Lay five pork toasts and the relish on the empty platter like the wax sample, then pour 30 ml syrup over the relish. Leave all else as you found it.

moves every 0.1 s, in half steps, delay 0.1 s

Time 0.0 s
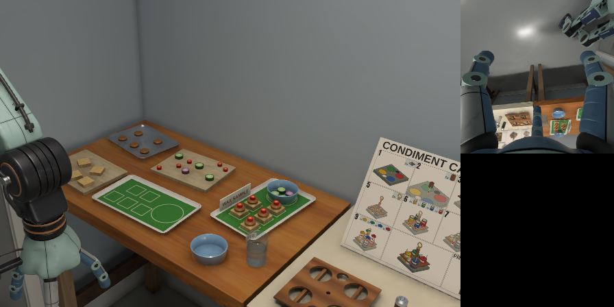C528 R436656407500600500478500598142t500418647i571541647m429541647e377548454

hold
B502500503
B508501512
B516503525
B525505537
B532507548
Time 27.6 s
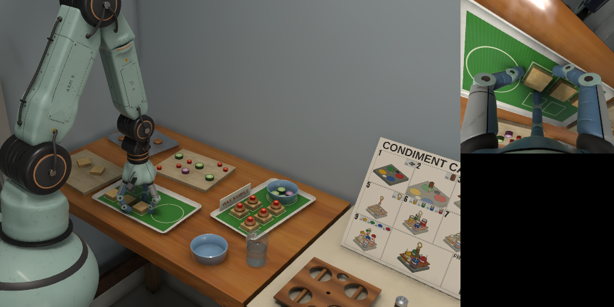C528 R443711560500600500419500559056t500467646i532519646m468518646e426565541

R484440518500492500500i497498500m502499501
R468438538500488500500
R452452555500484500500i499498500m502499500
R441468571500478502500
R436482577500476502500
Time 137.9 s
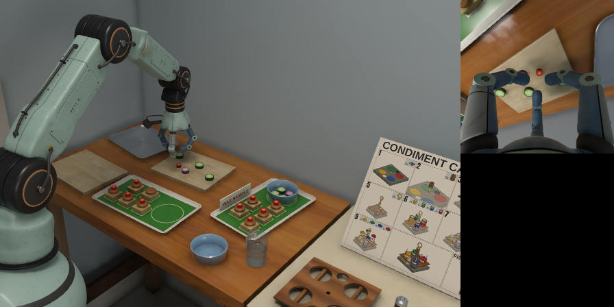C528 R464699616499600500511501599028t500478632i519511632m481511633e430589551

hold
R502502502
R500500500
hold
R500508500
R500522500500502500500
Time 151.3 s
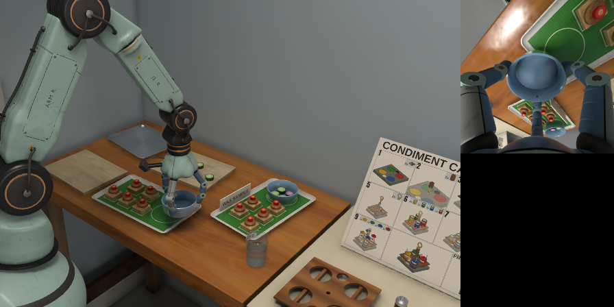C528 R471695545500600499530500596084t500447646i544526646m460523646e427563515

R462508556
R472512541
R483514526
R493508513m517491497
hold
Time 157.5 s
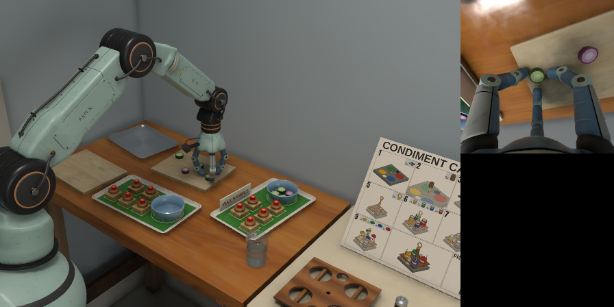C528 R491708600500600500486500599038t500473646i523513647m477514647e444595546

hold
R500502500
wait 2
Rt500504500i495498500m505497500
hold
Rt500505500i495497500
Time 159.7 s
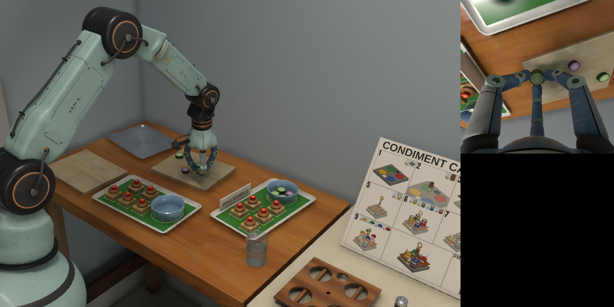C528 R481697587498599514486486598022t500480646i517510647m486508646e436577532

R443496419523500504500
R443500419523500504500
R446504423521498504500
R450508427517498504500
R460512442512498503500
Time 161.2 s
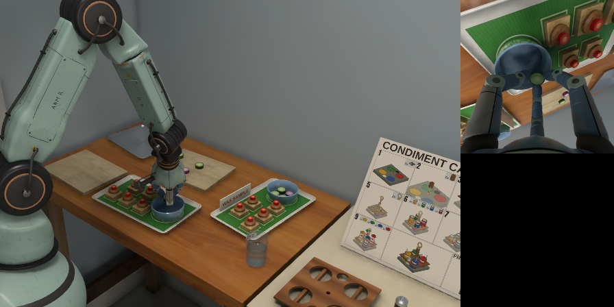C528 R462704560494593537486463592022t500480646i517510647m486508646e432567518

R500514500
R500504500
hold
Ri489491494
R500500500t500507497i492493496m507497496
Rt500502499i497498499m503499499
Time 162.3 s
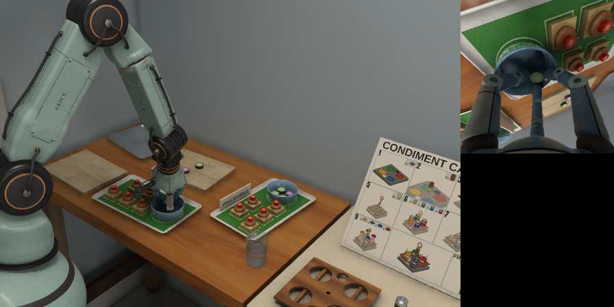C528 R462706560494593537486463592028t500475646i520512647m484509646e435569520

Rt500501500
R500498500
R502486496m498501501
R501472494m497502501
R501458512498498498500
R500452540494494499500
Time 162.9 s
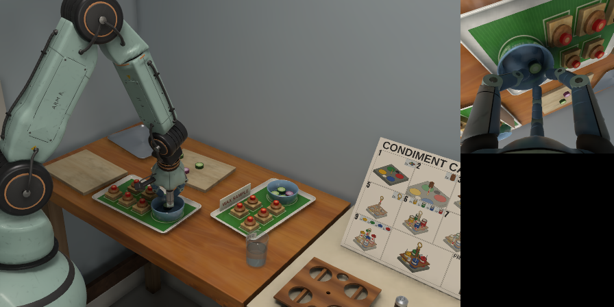C528 R463702560494593537486463592031t500476646i521513647m481511647e432567518

R502466572490490499500m499501500
R504480594488486499500m499501500
R505490604486484497500
R503494602483482496500
R501498602483482496500
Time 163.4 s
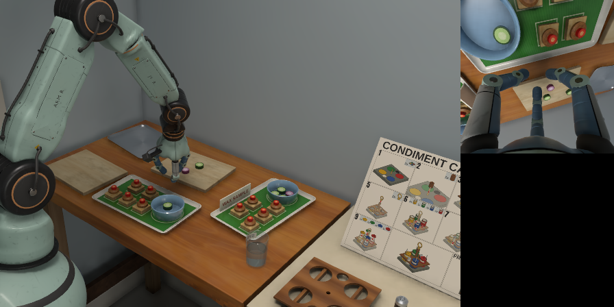C528 R463695582493596526474473593033t500476646i521513647m479512647e428568524

R503500604485482494500
R505500604485482494500
R503500604485480494500
R503502604485482492500
R503504602487484491500
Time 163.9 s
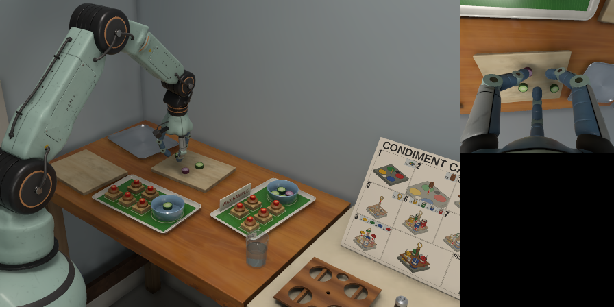C528 R464695610495599509456490589033t500476646i521513647m479512647e430580542

R502506598491486493500
R501508590493488495500
R503512566496492496500
R502514542498496496500
R500508520500498498500
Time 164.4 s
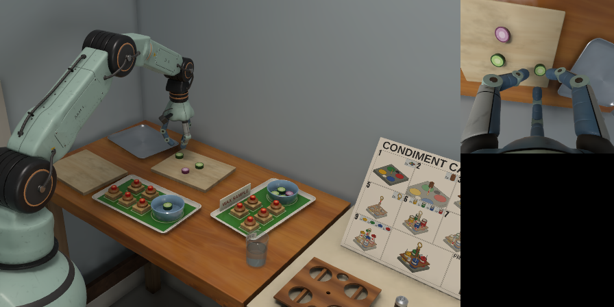C528 R465697632500600500446500584033t500476646i521513647m479512647e431600559

hold
R500500500
hold
R500502500t500497500i502501500m498501500
R500512502
R498526504
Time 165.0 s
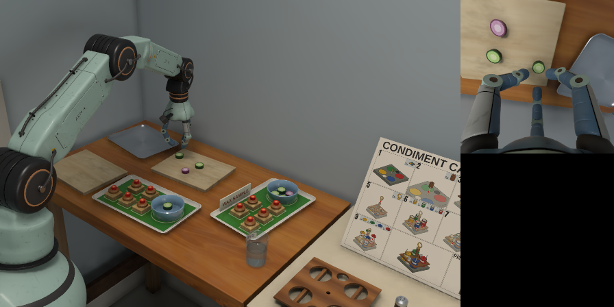C528 R465698634500600500446500584034t500475646i521513647m479512647e431603560

R498540504
R500544504
R500536502
R500524500
R500514498
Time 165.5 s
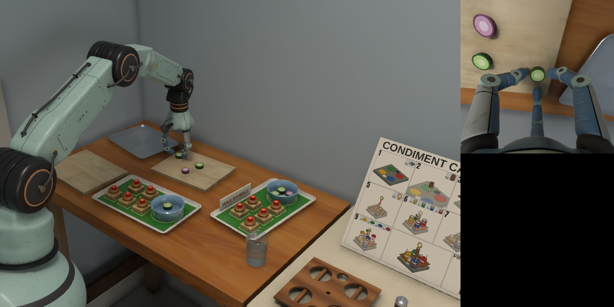C528 R464707635500600500446500584038t500473647i523514647m477513647e432608563

hold
hold
Rt500505500i495497500m505497500
hold
Rt500505500i495497500m505497500
Rt500505500i495497500m505497500
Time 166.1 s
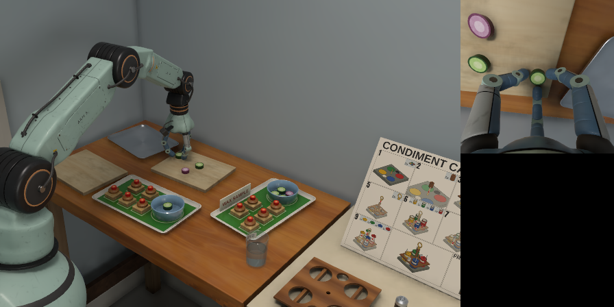C528 R464709634500600500446500584031t500477647i520512647m480512647e432609563

Rt500505500i499499500m505497500
Rt500499500m505497500
Rt500503499i495497498m504498498
Rt500506497i490494496m507495496
Rt500510496i486492494m510494494
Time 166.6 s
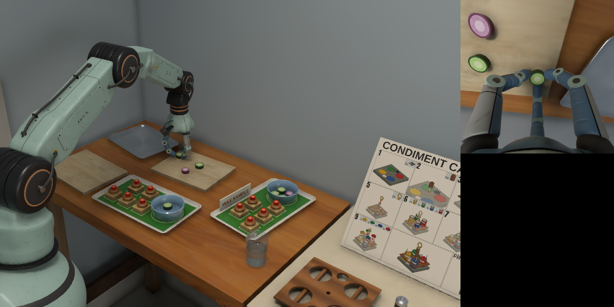C528 R464709634500600500446500584025t500479647i519511647m484509647e432609563

Ri488493494m510494494
R500492500
R500478500t500509496
R499462486500498498500
R500450460499498494500
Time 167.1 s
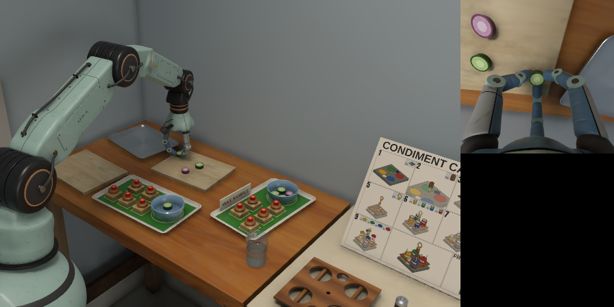C528 R464707634500600500446500584022t500480646i517510647m485508646e432607563

R501450434501498490500
R501464411501498488500
R502478401501496486500
R503488397501496486500
R501494395498496484500
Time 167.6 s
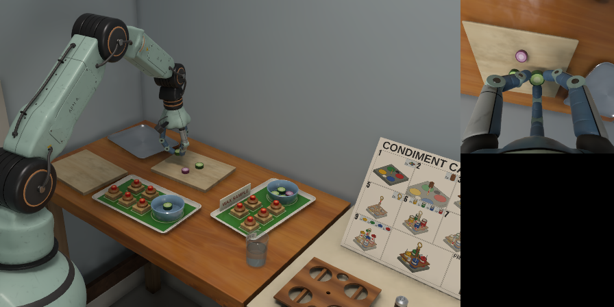C528 R465697616510600502444504583022t500480646i516510647m485509646e427586549

R501498395498496482500
R501500397500496482500
R501502395500496484500
R501502395500496484500
R503502395500496484500i490492494
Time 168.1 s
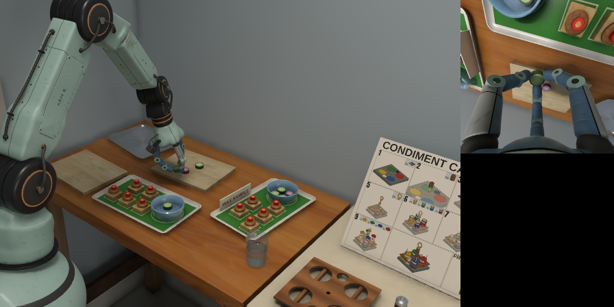C528 R466696587525597504442512580022t500480646i516510647m485509646e422571534

R503504399499496486500
R502506405499498488500
R502510421499498490500
R502514443499500494500
R501512468500500496500
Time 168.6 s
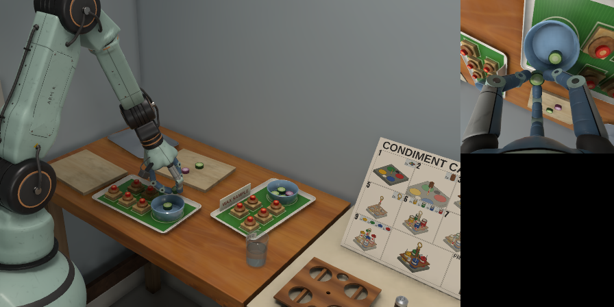C528 R467697561536593506441518579022t500480646i517510646m485509646e419563522

hold
R500502498
hold
hold
R498516500
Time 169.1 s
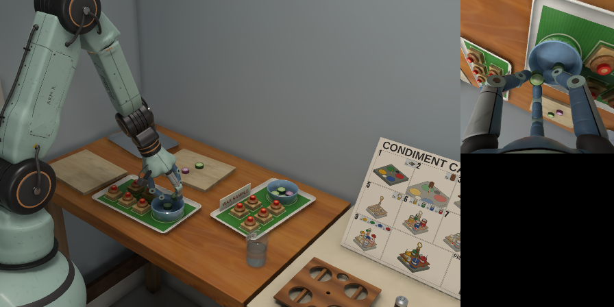C528 R467699557537593506441519579022t500480646i517510646m485509646e420563522

R496532500
R498536502
R500528500
R500514500i490493495m509494496
R500504500
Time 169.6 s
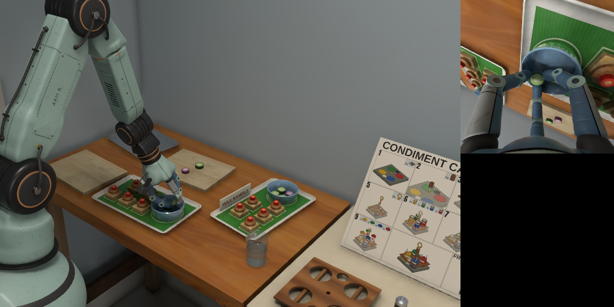C528 R466706557537593505441519579022t500480646i517510646m485509646e424567527

hold
hold
Rt500505498i495496498m505497498
Rt500501500i499500500m501500500
Rt500498500i502501500m498501500
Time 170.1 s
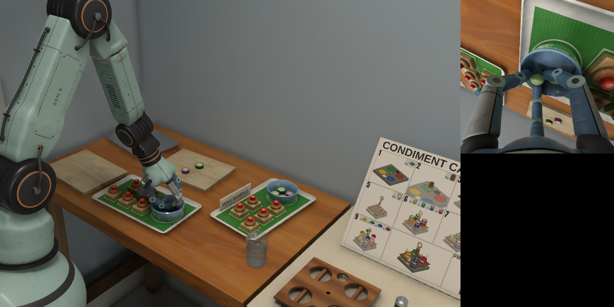C528 R466706557537593506441519579023t500480646i517510647m484509647e424568527

Rt500496500i503502500m496502500
hold
hold
hold
Rt500499500
R496492498
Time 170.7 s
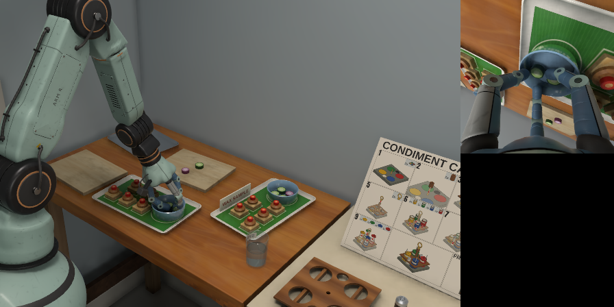C528 R466706557537593506441519579030t500476646i520512647m481510646e424568527

R492478499t500498500
R491466509500500502500t500499500m498501500
R497456528499500506500t500501500i501500500
R503458552497502510500t500501500
R508472578498502516500m499501500
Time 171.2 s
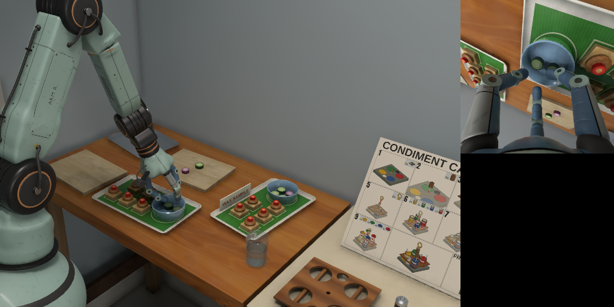C528 R465699560536593505441518579032t500475646i520512647m480511646e420564523

R512486597496500523500
R515492607497500526500
R515498605499500526500
R513500605499500526500
R513504601498500522500
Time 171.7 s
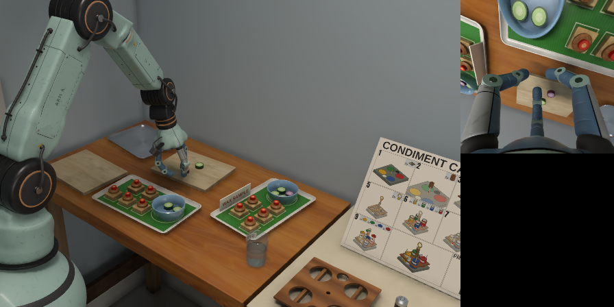C528 R468695585517598502439509579033t500476646i521512647m479512647e425571533

R514506595500500520500
R513510583500500516500
R510514559501500510500
R506514536500500504500
R504506516
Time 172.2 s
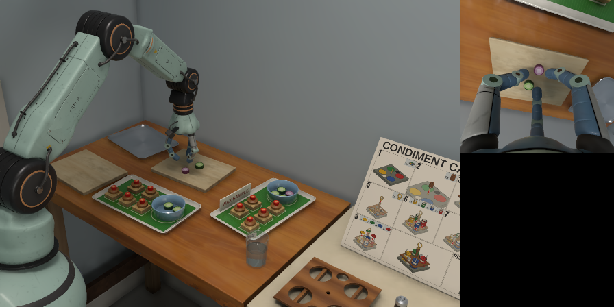C528 R471697608501600500439501579033t500476646i521512647m479512647e432586547

hold
hold
R500514498
R500528498
R502540500
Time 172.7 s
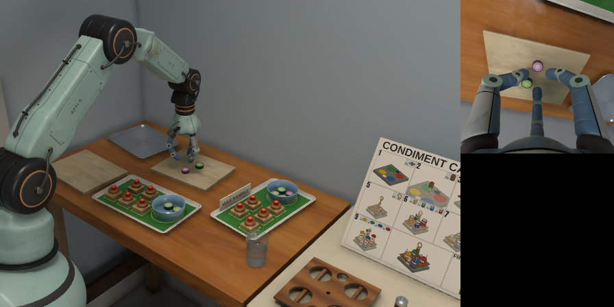C528 R471699610500600500439500579033t500476646i521512647m479512647e433588548

R502544500
R500538500
R500526498
R500514500
hold
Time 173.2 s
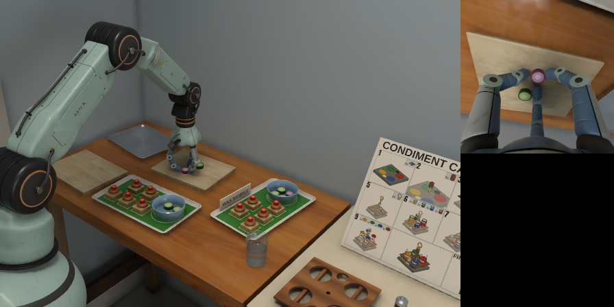C528 R471709610500600500439500579033t500476646i521512647m479512647e435593551

hold
Rt500505500i496498500m504498500
hold
Rt500505500i495498500m504498500
Rt500505500i495498500m504498500
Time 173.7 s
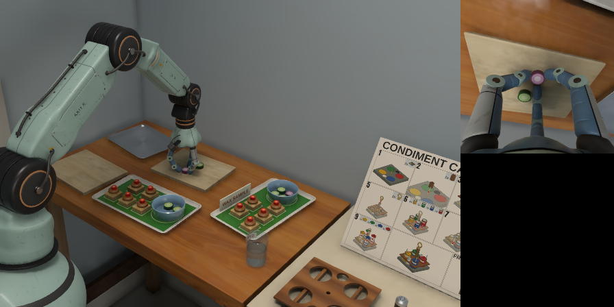C528 R471709610500600500439500579026t500480646i519511647m482511647e435593551

Rt500500501i499500500m504498500
Rt500499500m504497500
Rm504497500
Rt500504499i496498499m502499499
Rt500508497i491495496m506496496
Rt500511496i487493494m510494494
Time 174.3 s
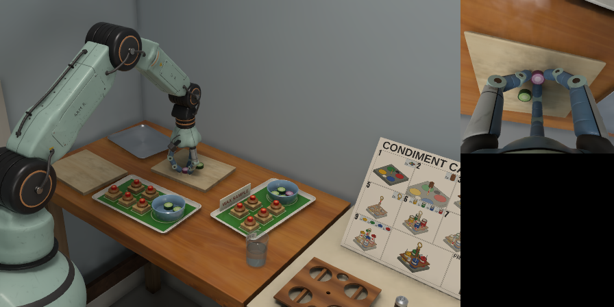C528 R471709610500600500439500579022t500481647i518510647m486508647e435593551

R500498500m511494494
R500484498500500502500
R499466492498498502500
R497452468494490503500
R492446441488482503500
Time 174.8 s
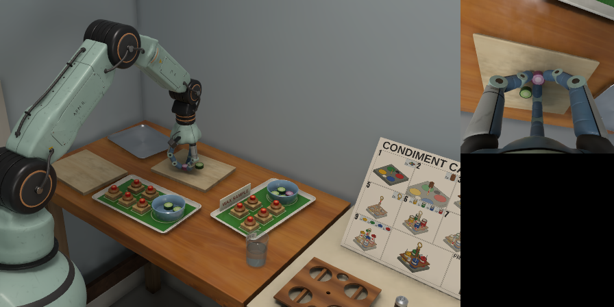C528 R471704608499600499437500578019t500483646i517510646m486508646e435591550

R487458417484476504500
R484476403481472506500
R484490401477470506500
R486496401476470504500
R486500401476470501500
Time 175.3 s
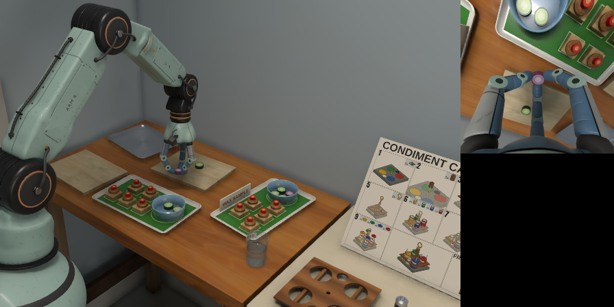C528 R467696581498598481419509557019t500483646i517510646m486508646e431578539

R483502399476470501500
R484506401478472500500
R486508405482476500500
R488512427486484499500
R491514451492490499500
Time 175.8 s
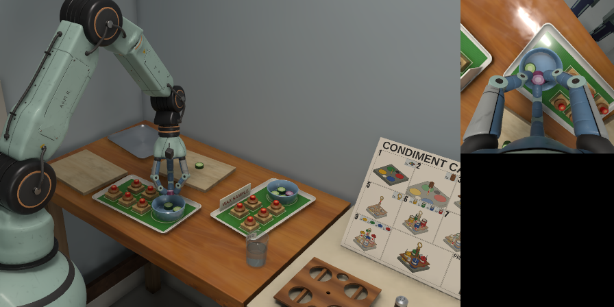C528 R464698557504594466408517536019t500483646i517510646m486508646e428573534

R496510478496496498500
Rm511496495
R500502500
hold
R500502500
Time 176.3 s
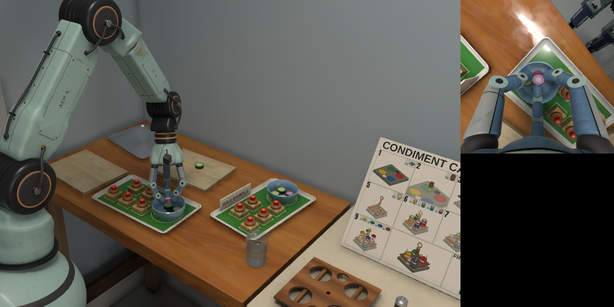C528 R463699553506593463407519533019t500483646i517510646m487509646e428573533

R500518500
R500532498
R500536498
R500528498
R498516500
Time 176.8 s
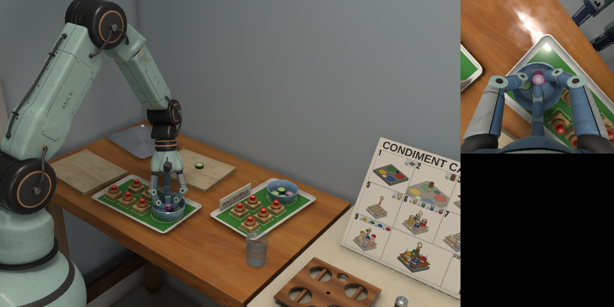C528 R463706553506593463407519533019t500483646i517510646m487509646e430575536

hold
hold
hold
Rt500504498i494497497m505497497
Rt500501500i499500500m501500500
Rt500498500i502501500m498501500
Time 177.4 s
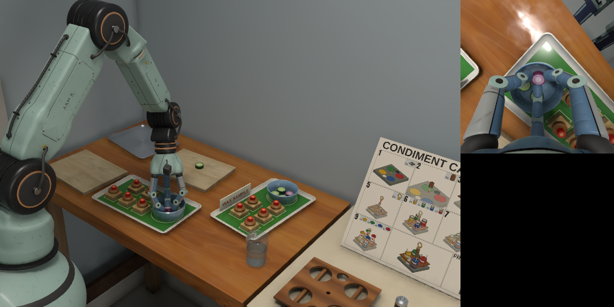C528 R463707553506593463407519533020t500483646i517511646m486509646e431576537

Rt500496500i503502500m497502500
Rt500496500i503502500m497502500
Rt500497500
Rt500498500i500499500m497501500
hold
R500492502t500499500
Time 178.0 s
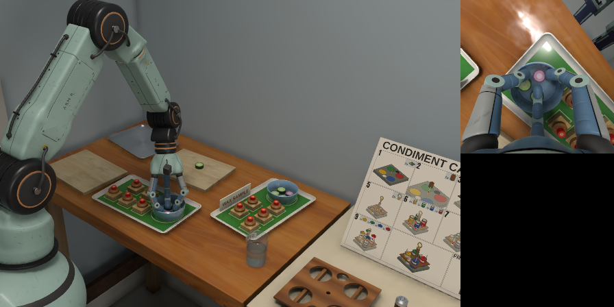C528 R463707553506593463407519533028t500478647i520513647m483511646e431576537

R499478508
R503464524502500500500
R511452543504500502500m499500500
R519454564508500503500
R525470584512500503500t500499500
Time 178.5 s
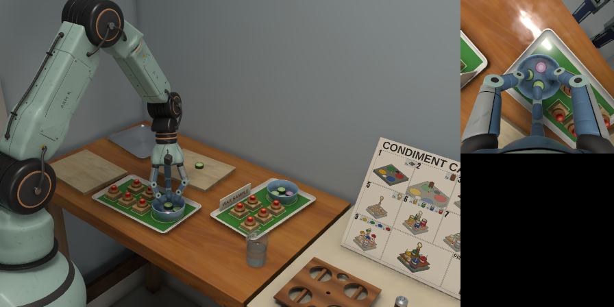C528 R464699558505593465407518533030t500477647i520511647m481511646e428574535

R530486593516500502500
R532494597518502502500
R532498597520502502500
R530500597523500504500
R531500599523500504500
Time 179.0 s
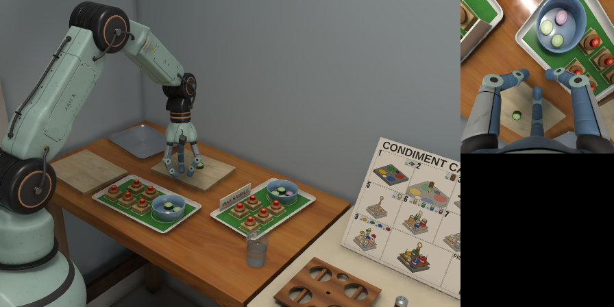C528 R471695583503598478407511536031t500476647i520511647m480511646e431580540

R532502597522500502500
R532504597520500502500
R530508591516500500500
R524512576512500501500
R516516555510502501500
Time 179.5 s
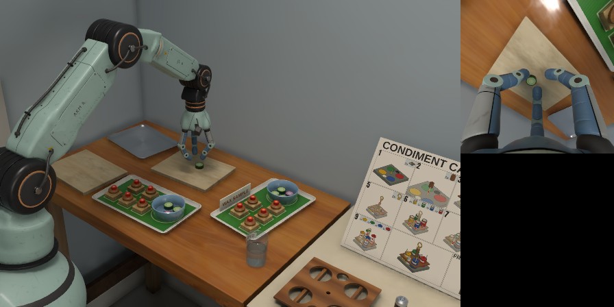C528 R480696612500600496407501537031t500476647i520511647m480511646e438595551

R509514531
hold
hold
R500500500
hold
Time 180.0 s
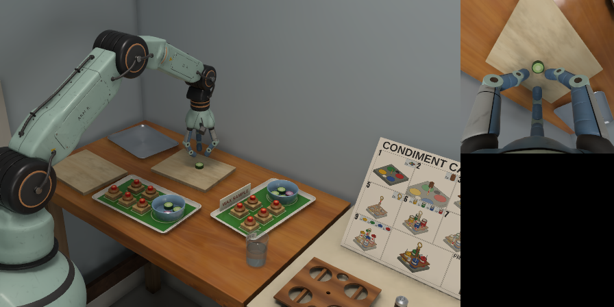C528 R482698618500600500408500538031t500476647i520511647m480511646e439598553

R500508500t500497500i503502500m496502500
R500520500
R500532500i503502500
R498542502t500499500
R498542502
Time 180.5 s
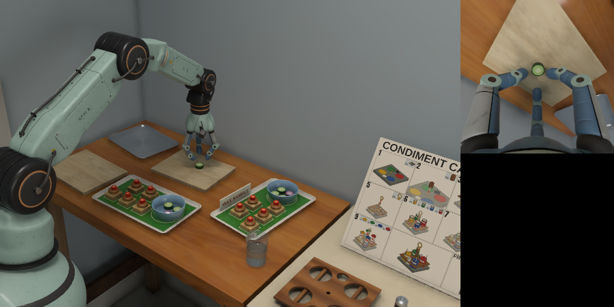C528 R482702618500600500408500538037t500474647i523513647m477513646e439600554

R500534500
R500520500
hold
hold
Rt500505500i496498500m504498500
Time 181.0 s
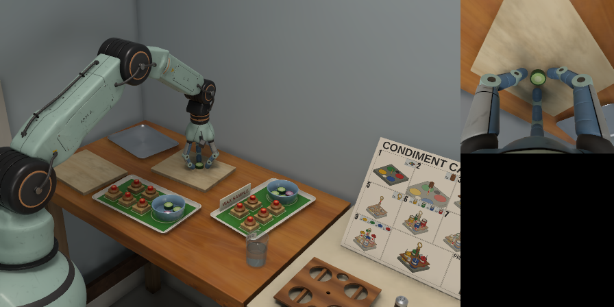C528 R481709618500600500408500538038t500473647i523513647m476513646e440604555

hold
Rt500505500i496498500
Rt500505500i496497500m504498500
Rt500505500i496497500m504498500
Rt500505500i496497500m504498500
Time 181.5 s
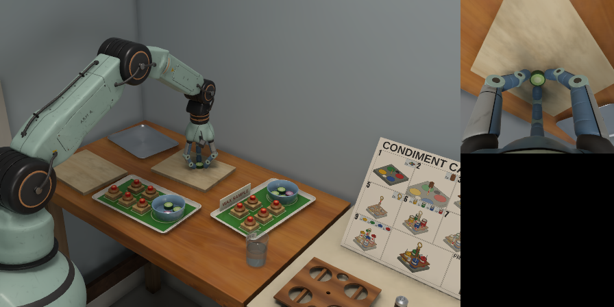C528 R481709618500600500408500538027t500480647i519511647m481511646e440603555

Rt500500499i500500499m504498500
Rt500504498i495497498m503498498
Rt500507497i491495496m507496496
Rt500510496i487493494m510494494
R500498500m510494495
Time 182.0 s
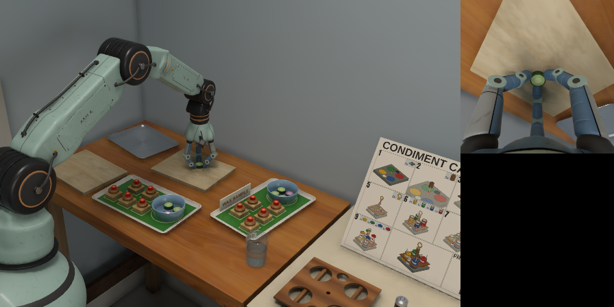C528 R481709618500600500408500538023t500482646i518510646m483510646e440603555

R500486500500498500500
R499470494502496500500i489493495
R491456473502492504500
R482450448503488510500
R474460426503482514500
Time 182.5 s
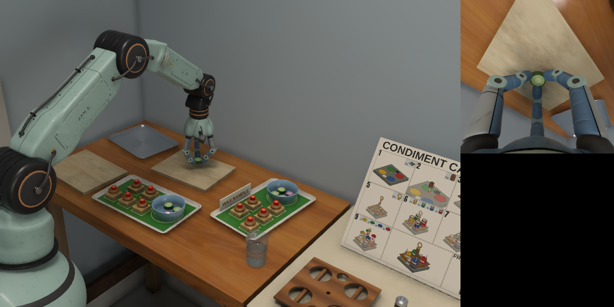C528 R480702614498600501406497534022t500482646i517510646m483509646e439598552

R469474413504478516500
R466486405504476518500
R465494401502474520500
R466498403502472520500
R468500403500470522500
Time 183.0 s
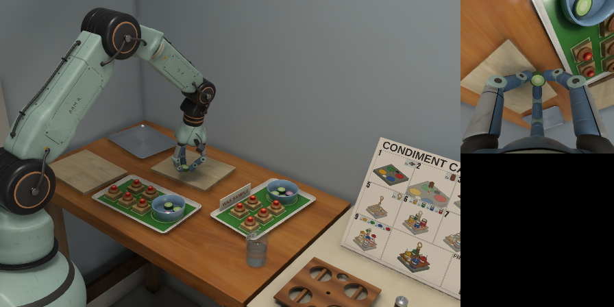C528 R471697590482598503402482513022t500482646i517510646m483509646e437582539

R468502403500472520500
R466504403498474520500
R466506407498478516500
R471508419497482512500
R477512436497486510500
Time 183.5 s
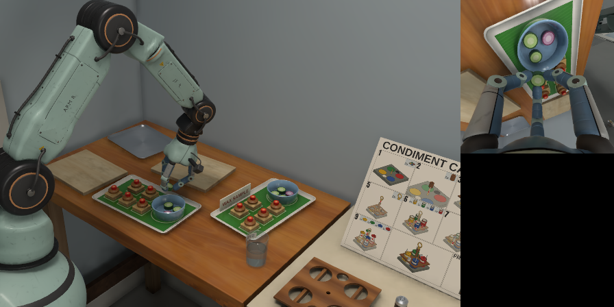C528 R462698564466594497406466490022t500482646i517510646m483509646e437575529

R486514461499492506500
R494510481
hold
R500500500498500500500
hold
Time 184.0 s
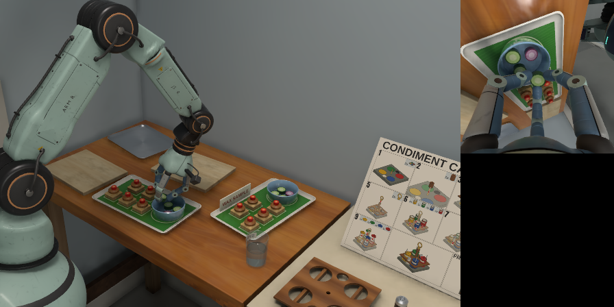C528 R459700556463593495408463486022t500482646i517510646m483509646e438574527

R498502500
R496514500
R494528503
R494532503
R498526500
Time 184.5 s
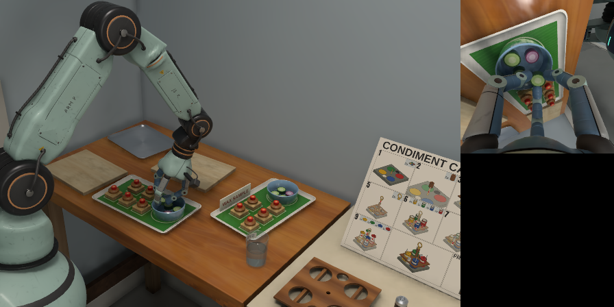C528 R458704557463593494408462486022t500482646i517510646m483509646e439576528

R500514500
hold
Ri489492494m509496496
hold
Rt500506497i492494496m507497497
